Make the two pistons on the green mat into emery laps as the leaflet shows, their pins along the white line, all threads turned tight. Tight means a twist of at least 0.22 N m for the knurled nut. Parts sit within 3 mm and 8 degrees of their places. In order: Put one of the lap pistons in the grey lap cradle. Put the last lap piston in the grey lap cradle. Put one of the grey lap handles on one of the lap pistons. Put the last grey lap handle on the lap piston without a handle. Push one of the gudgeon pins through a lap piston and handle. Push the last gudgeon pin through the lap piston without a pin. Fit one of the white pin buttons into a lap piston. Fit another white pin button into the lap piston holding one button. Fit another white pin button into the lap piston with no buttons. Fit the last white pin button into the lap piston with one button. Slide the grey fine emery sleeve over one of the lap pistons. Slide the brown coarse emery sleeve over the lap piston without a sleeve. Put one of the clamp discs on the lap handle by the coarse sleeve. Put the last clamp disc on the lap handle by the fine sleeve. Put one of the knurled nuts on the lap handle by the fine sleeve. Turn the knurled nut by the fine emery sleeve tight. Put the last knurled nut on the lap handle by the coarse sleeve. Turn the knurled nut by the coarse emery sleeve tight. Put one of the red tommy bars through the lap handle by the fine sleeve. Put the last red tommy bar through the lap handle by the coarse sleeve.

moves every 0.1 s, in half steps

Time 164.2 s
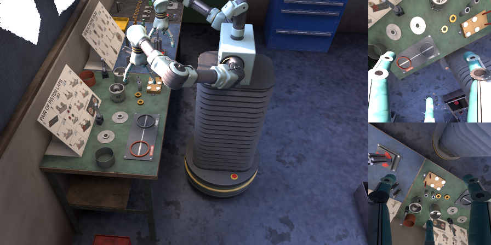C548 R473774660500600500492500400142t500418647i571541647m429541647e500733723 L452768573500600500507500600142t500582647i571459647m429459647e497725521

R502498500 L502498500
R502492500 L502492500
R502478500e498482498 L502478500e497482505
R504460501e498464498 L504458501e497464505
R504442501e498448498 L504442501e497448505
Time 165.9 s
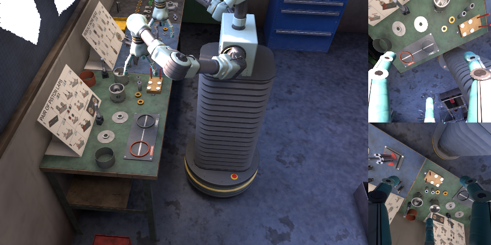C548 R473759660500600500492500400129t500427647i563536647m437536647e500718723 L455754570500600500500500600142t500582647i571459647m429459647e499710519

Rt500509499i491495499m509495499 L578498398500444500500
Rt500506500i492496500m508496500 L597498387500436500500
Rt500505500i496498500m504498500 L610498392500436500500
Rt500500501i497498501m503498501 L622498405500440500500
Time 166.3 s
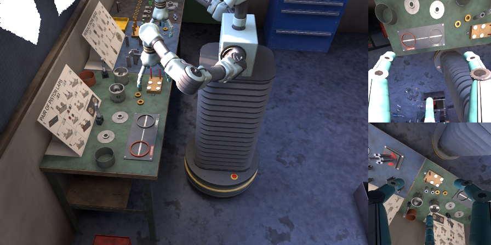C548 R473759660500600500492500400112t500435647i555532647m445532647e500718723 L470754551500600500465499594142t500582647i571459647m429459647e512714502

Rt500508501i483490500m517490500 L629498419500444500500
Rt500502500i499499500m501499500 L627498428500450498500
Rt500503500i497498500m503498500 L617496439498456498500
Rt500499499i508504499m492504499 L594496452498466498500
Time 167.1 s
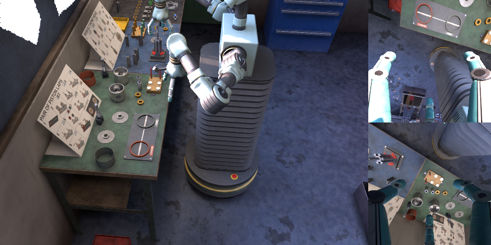C548 R473759660500600500492500400107t500438647i553531647m447531647e500718723 L497754536500600501434499575142t500582647i571459647m429459647e536724485

L504496503
hold
hold
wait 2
R505494503 L505494503
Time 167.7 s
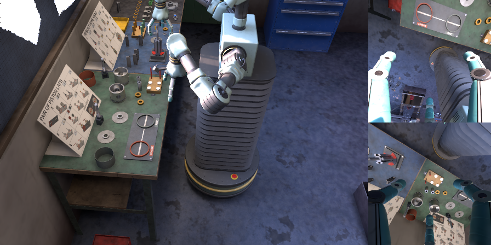C548 R473759660500600500492500400107t500438647i554531646m446531646e500718723 L497754536500600501434500575142t500582647i571459647m429459647e536724485

hold
hold
hold
hold
R504498503
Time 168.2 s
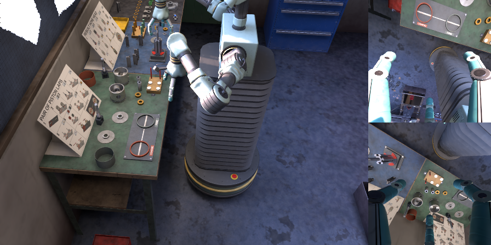C548 R473758660500600500492500400107t500438647i554531646m446531646e500718723 L497753536500600501434500575142t500582647i571459647m429459647e536724485

L502496502 B501501505
B503504514
B505507526
B507511538
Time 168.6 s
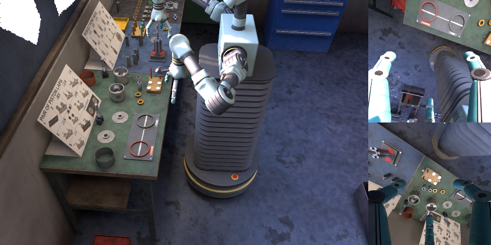C548 R470758653500600500498500400107t500438647i554531646m446531646e495718718 L500753530500600500430500571142t500582647i571459647m429459647e540724482

B510514549
B512517558
B512519566
B513521572
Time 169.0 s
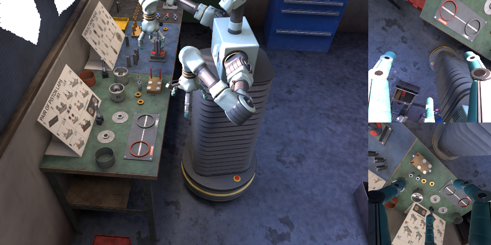C548 R460759625501600500516500401107t500438647i554531646m446531646e475718696 L512753509500600501418500557142t500582647i571459647m429459647e559724471

B514521576
B514522577
B514522577
B514522575
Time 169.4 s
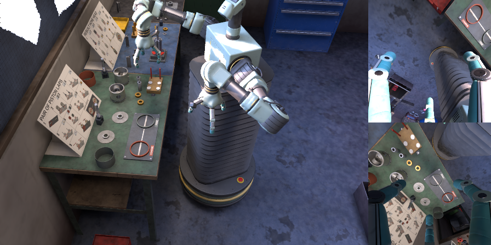C548 R457758588500600500538500408107t500438647i554531646m446531646e454718661 L534753488500600501407499537142t500582647i571459647m429459647e588724461

L501498504498500500500 B514520572
B512519566
L501496506 B511516558
B509514548
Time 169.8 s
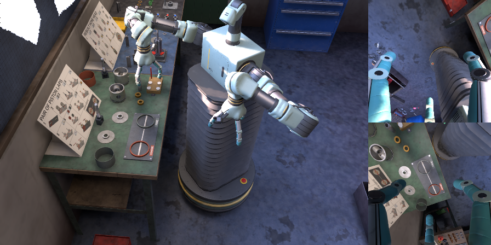C548 R460758560500600500553500416107t500438647i554531646m446531646e444718627 L553754475500600500402500520142t500582647i571459647m429459647e614724458

B507510538
B505507526
B503504514
hold
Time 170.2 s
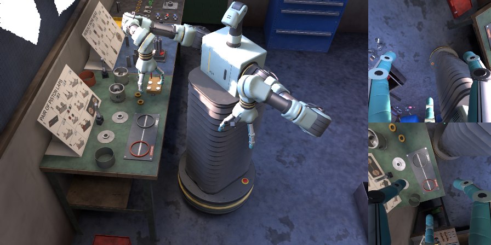C548 R463758547500600500561500420107t500438647i554531646m446531646e441718613 L563753470500600500401500512142t500582647i571459647m429459647e625723458

hold
hold
hold
hold
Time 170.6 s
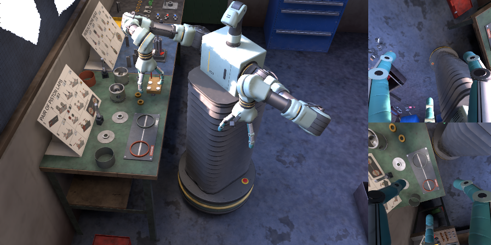C548 R463758548500600500560500420107t500438647i554531646m446531646e441718612 L563753471500600500401500512142t500582647i571459647m429459647e625724458

hold
hold
R501500504498498498500
R503500507497494495500
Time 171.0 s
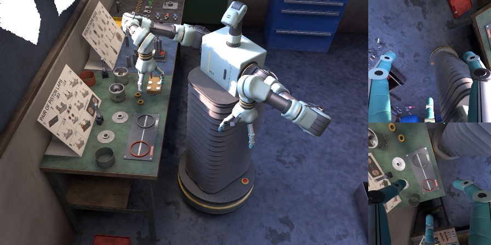C548 R463759548501600500561499421107t500438647i554531646m446531646e441718612 L563753470500600500401500512142t500582647i571459647m429459647e625724458

R505502505495488493500
R507504504494484491500e496506509
R510506502492482488500e495508513
R514506503491478486500e494510517
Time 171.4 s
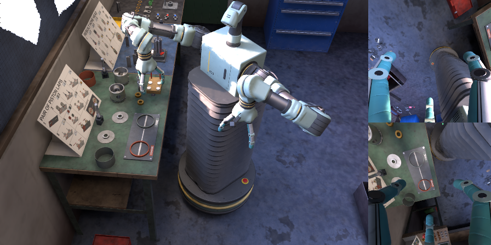C548 R464760548506600497567493427107t500438647i554531646m446531646e440720614 L563753470500600500401500512142t500582647i571459647m429459647e625723458

R518506504489474483500e494512519
R520506504486470481500e493516523
R522506503482470478500e492518527
R526504501477468475500e492522531
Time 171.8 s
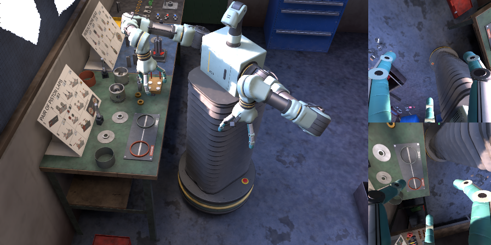C548 R468761547518598491577480440108t500438647i554531646m446531646e439722618 L563753470500600500401500512142t500582647i571459647m429459647e625724458

R531500500473466472500e491522535
R533496499470464469500e490526537
R537490499464464468500e491526541
R537484498458466467500e493528545
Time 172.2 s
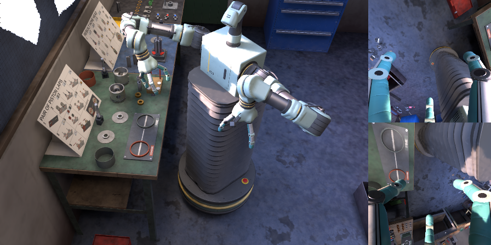C548 R474760546538590480582457462108t500438647i554531646m446531646e438725624 L563753470500600500401500512142t500582647i571459647m429459647e625724458

R538476496454470466500e494528548
R536468493448472465500e495534546
R535460491444478464500e496534550
R527448489438482465500e498532557
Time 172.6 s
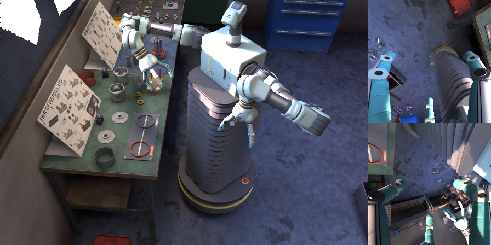C548 R480755544558572463575435490108t500438647i554531646m446531646e437730632 L563753470500600500401500512142t500582647i571459647m429459647e625724458

R519438488436490464500e500532557
R509430488432498465500e502536558
R494422489431506467500e505534564
R476418489429516469500e507536563
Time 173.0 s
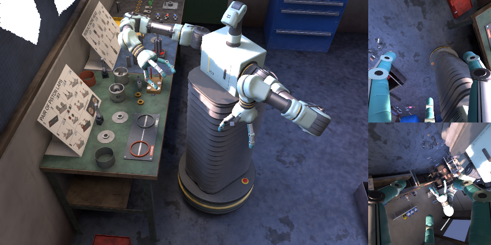C548 R482743541570542442561423519108t500438647i554531646m446531646e437735642 L563753470500600500401500512142t500582647i571459647m429459647e625724458

R457416489430526471500e510536568
R436418493434538472500e514534568
R415422497440548475500e517534567
R393432502445556478500e520528570
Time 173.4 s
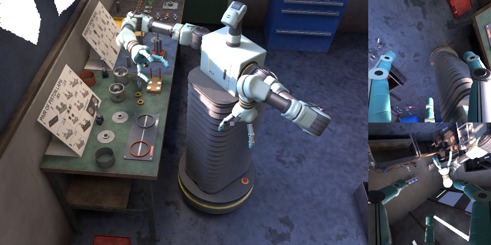C548 R471728539559506419556425535108t500438647i554531646m446531646e440740654 L563753470500600500401500512142t500582647i571459647m429459647e625724458

R375446511453564482500e523530568
R359466522462572484500e527528569
R346488533474578486500e530526570
R337510548488584489500e533522568
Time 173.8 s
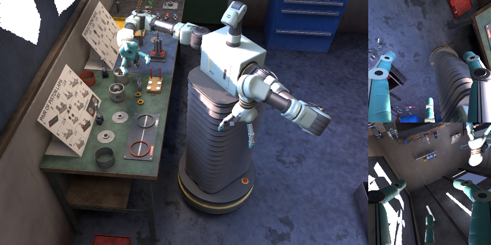C548 R446722541522483404563427527108t500438647i554531646m446531646e444744665 L563753470500600500401500512142t500582647i571459647m429459647e625724458

R334536561502584490500
R339562577514584491500e537514567
R346584591526582491500e540514563 Le496500499
R360606604539578492500e541512560
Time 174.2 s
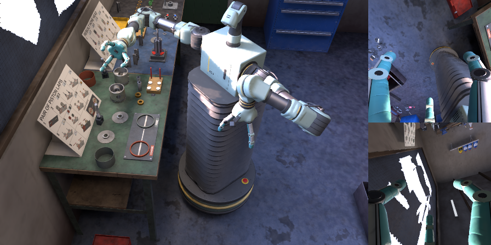C548 R418733554475491404563423490108t500438647i554531646m446531646e450747677 L563753471500600500401500512142t500582647i571459647m429459647e625724458

R378622616551572490500e540506553
R396634626560564488500e539504549
R417638632566554485500e534500542
R435636634571544484500e532500535
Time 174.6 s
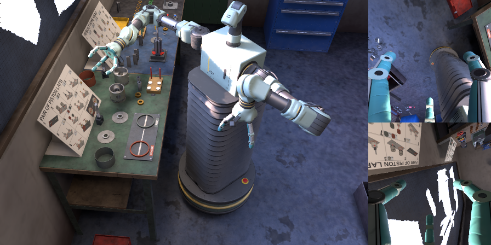C548 R399756575443523421547431445108t500438647i554531646m446531646e457748686 L563753471500600500401500512142t500582647i571459647m429459647e625724458

R452628631573536483500e521500525
R466618626575526481500e513500515
R479606618574516479500e507500508
R489592610572508478500e500502500
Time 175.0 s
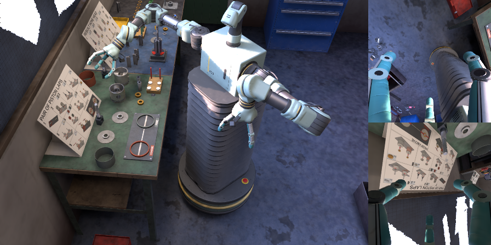C548 R393777596438558447531456416108t500438647i554531646m446531646e461748690 L563753471500600500401500512142t500582647i571459647m429459647e625724458

R499580602568500477500e495502495
R506566591565492475500e490506490 Le498500498
R512556582561486474500e486508487
R515546575555480473500e485506483
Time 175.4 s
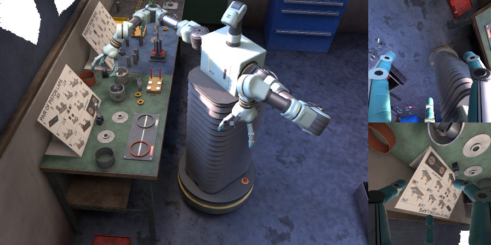C548 R394789611449581470532485406108t500438647i554531646m446531646e460748690 L563753471500600500401500512142t500582647i571459647m429459647e625724458

R519538567549476471500e488510481
R522528560543472470500
R526522552539470471500
R527518546534468472500
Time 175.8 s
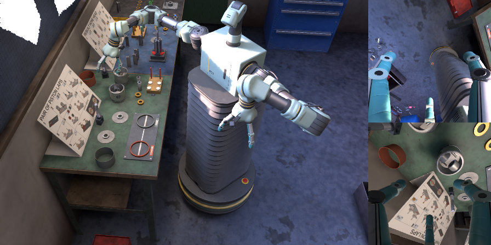C548 R398795622467593485545501411108t500438647i554531646m446531646e458749688 L563753471500600500401500512142t500582647i571459647m429459647e625724458

R526512542530466474500
R525510538524466474500e487512483
R524506534519466475500e487512483
R523504529517468477500e489514485
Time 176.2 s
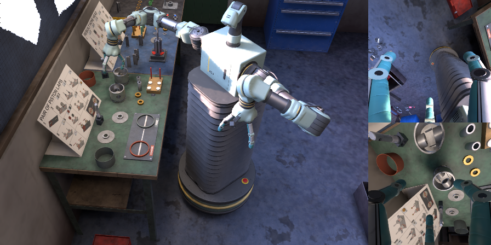C548 R402797628483598493562505422108t500438647i554531646m446531646e457750686 L563753471500600500401500512142t500582647i571459647m429459647e625724458

R521500527514470480500e489508485
R520500523512472482500e492512488
R516500520510474484500
R515500517507476487500
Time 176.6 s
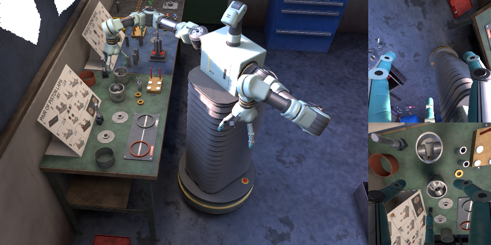C548 R405797632494600498574503433108t500438647i554531646m446531646e456752684 L563753471500600500401500512142t500582647i571459647m429459647e625724458

R511498515506480489500
R510498512504484491500
R509496508504488493500
R507498506501490496500
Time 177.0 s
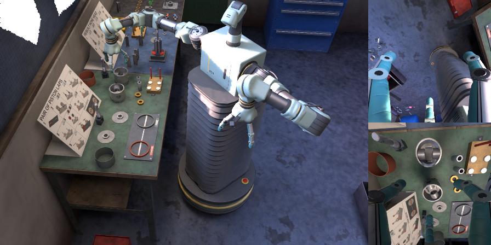C548 R407797634499600500580500441108t500438647i554531646m446531646e455752684 L563753471500600500401500512142t500582647i571459647m429459647e625724458

R505498503500494498500
R504498503
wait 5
R502496498
R503496496
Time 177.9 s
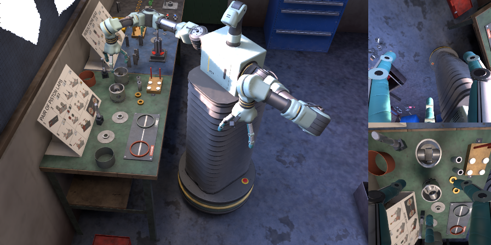C548 R407797634500600500582500442108t500438647i554531646m446531646e455752684 L563753471500600500401500512142t500582647i571459647m429459647e625724458

hold
R502498498
hold
hold
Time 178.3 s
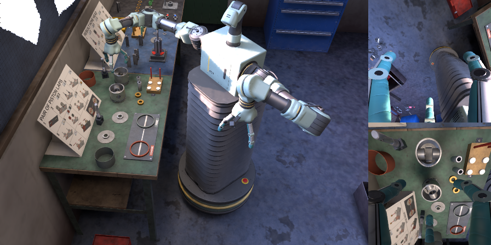C548 R407797633500600500582500442108t500438647i554531646m446531646e455752683 L563753471500600500401500512142t500582647i571459647m429459647e625724458

R507510504500526500500
R513522507500556500500
R514530509500592500500
R511532506500610500500
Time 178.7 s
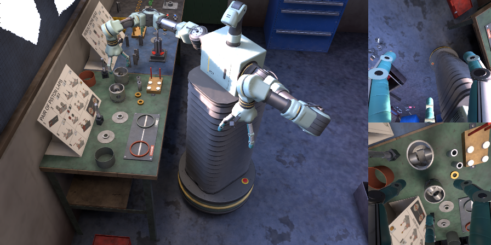C548 R408801634500600500558500418108t500438647i554531646m446531646e456752685 L563753471500600500401500512142t500582647i571459647m429459647e625724458

R507532504500600500500
R506530501500578500500
R504520501500546500500
hold
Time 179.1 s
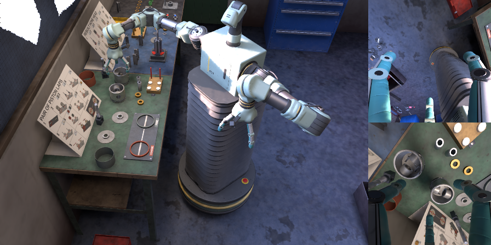C548 R409806634500600500519500402108t500438647i554531646m446531646e457752686 L563753471500600500401500512142t500582647i571459647m429459647e625724458

R502500502500508500500
hold
hold
hold
B499496499
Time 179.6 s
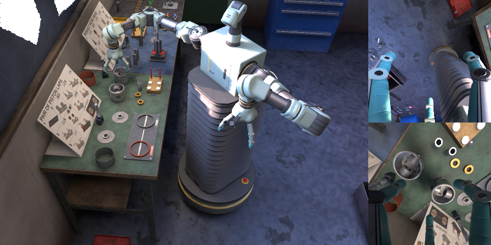C548 R409806635500600500517500402108t500438647i554531646m446531646e457752686 L563753471500600500401500512142t500582647i571459647m429459647e625724458

B498484496
B496471493
R496504511 B495464491
B495467491
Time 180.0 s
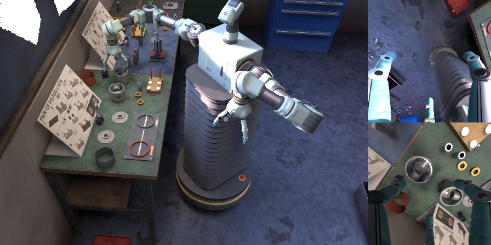C548 R405806646500600500516500401108t500438647i554531646m446531646e454752697 L556753479500600500401500514142t500582647i571459647m429459647e617723466

B497478494
hold
hold
hold
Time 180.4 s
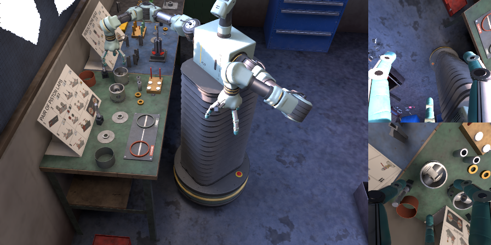C548 R402807655501600499514499401108t500438647i554531646m446531646e452752703 L550752487501600499401501515142t500582647i571459647m429459647e614725471

hold
hold
hold
hold
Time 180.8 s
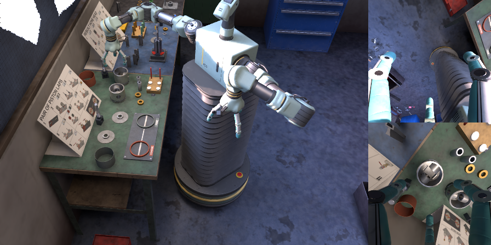C548 R403806653500600500515500401108t500438647i554531646m446531646e452752703 L552753485500600500401500515142t500582647i571459647m429459647e614724470

hold
hold
hold
hold
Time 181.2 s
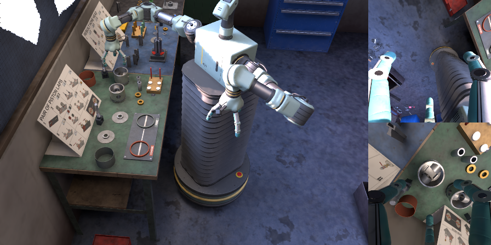C548 R403806653500600500515500401108t500438647i554531646m446531646e452752703 L552753485500600500401500515142t500582647i571459647m429459647e614724471

hold
hold
R509510506500518500500
R517522508500540500500
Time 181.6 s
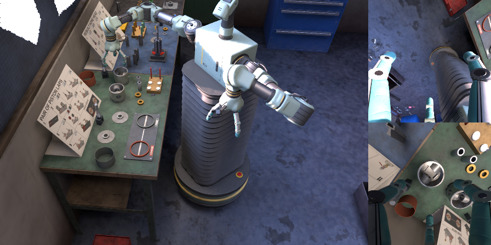C548 R403806653500600500513500401108t500438647i554531646m446531646e452752703 L551753485500600500401500515142t500582647i571459647m429459647e614724471

R523532509500572500500
R523534509500598500500
R521532506500614500500
R517532508500620500500
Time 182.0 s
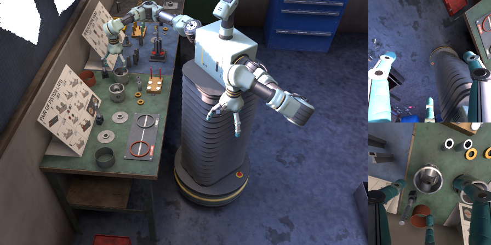C548 R406812654500600500465500406108t500438647i554531646m446531646e454752705 L552753485500600500401500515142t500582647i571459647m429459647e614724471

R515532505500616500500
R513534507500606502500
R511534504500584502500
R507532504500560500500
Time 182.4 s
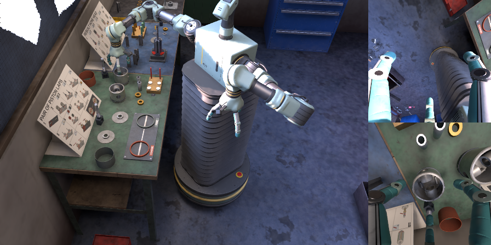C548 R408818655500600500418500443108t500438647i554531646m446531646e456752707 L551753485500600500401500515142t500582647i571459647m429459647e614724471

R506522501500534500500
R504510501500516500500
hold
R502498500
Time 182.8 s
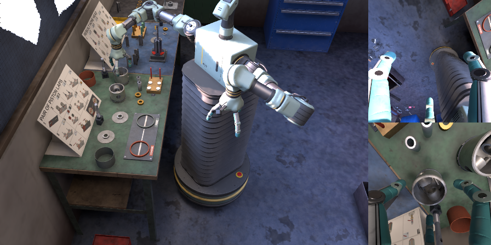C548 R408821655500600500410500457108t500438647i554531646m446531646e456753707 L551753485500600500401500515142t500582647i571459647m429459647e614724471

hold
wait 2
R502510502
R502524502
R502538502
